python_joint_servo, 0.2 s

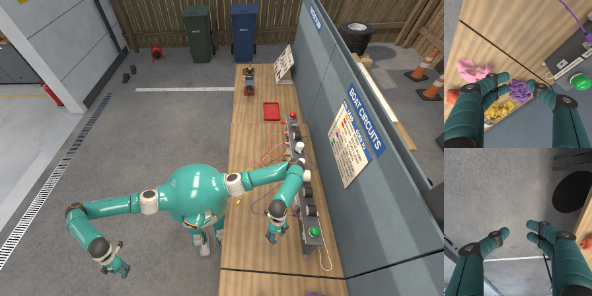R joints 125 109 -80 126 110 -100 -27, 341 -369 1155, 21 -9 -97, 33 94 -2, 28, tips 0 -23 145, 12 22 147, -12 22 147. L joints 127 111 -83 127 111 -99 -27, 334 372 1152, 21 7 -98, -34 94 0, 28, tips 0 23 145, 12 -22 147, -12 -22 146. Torso joints 466. Base. Camera 572 131 2197, -62 6 -78, 18 98 -7
right.servo_j([2.175, 1.900, -1.398, 2.191, 1.923, -1.743, -0.467])
right.gripper.move(0.028)
right.move_thumb(0.000, -0.023, 0.145)
right.move_index(0.012, 0.022, 0.147)
right.move_middle(-0.012, 0.022, 0.147)
left.servo_j([2.215, 1.936, -1.442, 2.208, 1.931, -1.731, -0.466])
left.gripper.move(0.028)
left.move_thumb(0.000, 0.023, 0.145)
left.move_index(0.012, -0.022, 0.147)
left.move_middle(-0.012, -0.022, 0.146)
torso.move(0.466)
base.move(0.000, 0.000, 0.000)

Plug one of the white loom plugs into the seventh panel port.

right.servo_j([2.176, 1.901, -1.397, 2.193, 1.924, -1.744, -0.465])
right.move_thumb(0.000, -0.022, 0.146)
right.move_middle(-0.012, 0.023, 0.147)
left.servo_j([2.208, 2.000, -1.422, 2.204, 1.918, -1.777, -0.341])
left.move_index(0.012, -0.023, 0.146)
